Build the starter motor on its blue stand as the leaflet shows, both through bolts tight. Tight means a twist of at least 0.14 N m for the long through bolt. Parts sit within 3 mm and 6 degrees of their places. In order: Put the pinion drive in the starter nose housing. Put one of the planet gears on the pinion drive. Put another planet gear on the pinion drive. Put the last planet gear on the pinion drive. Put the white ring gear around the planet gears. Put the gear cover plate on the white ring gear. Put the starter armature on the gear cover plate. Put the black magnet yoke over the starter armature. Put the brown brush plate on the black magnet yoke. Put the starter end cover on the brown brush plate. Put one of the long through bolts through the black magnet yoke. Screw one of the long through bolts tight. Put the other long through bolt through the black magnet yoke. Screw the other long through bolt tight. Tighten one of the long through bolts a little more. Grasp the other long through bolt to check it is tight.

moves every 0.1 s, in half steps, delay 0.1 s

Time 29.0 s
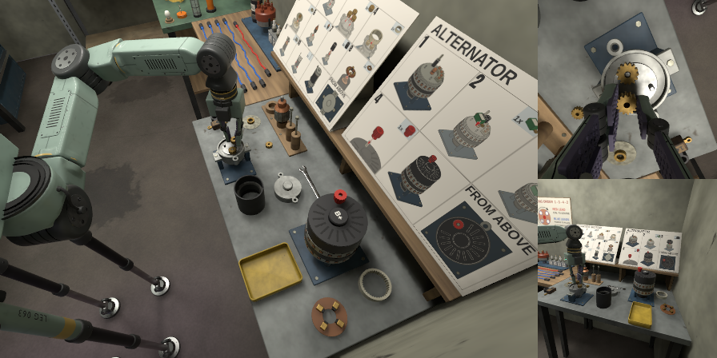C555 R468643387500600500401500511019e379597400

R499510498
R500510500
R500508500
hold
hold
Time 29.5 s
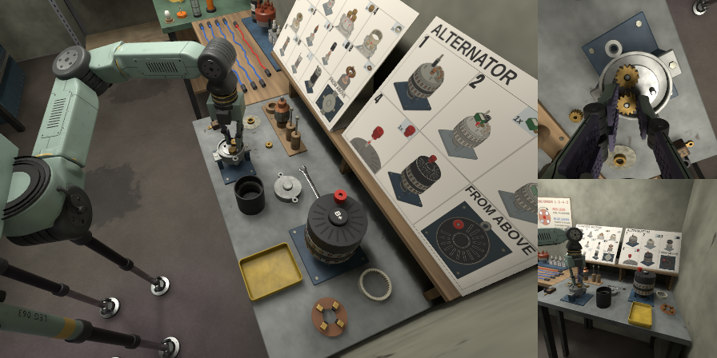C555 R467645386500600500401500511019e379598400

R500502500498500501510
R500502500498500501508
hold
hold
R504492502500504500500
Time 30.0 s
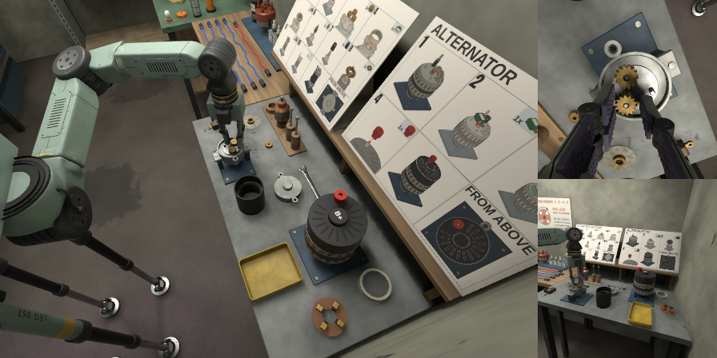C555 R467645386500600499401500511027e379598400

R508474504500514500500
R514466507500532500500
R520476513500552500500e522486497
R528490517500566500506e524482496
R529498519502570499500e528494498
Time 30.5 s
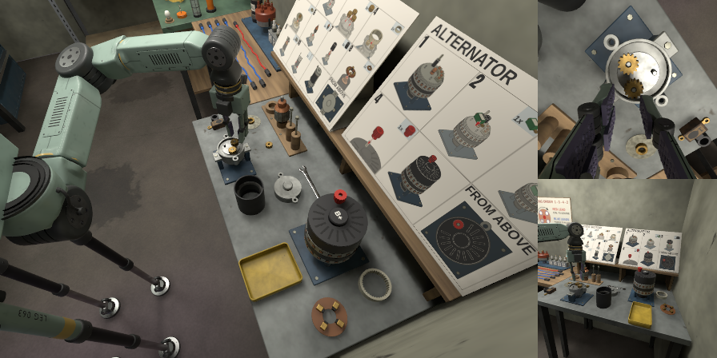C555 R471640389500600499408500539027e382596400

R528504517502570499500
R528508517500572500500
R529512519500570500500e525494498
R529514519502570499500e519490497
R529514519501572497500
